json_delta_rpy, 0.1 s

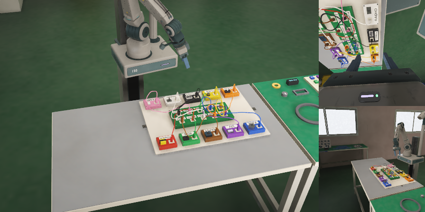R 412 147 276, 5 32 -95, -99 15 0, 66. Base. Camera 1853 -586 1241, -73 29 -62, 38 93 0

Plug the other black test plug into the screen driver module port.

{"done": true}
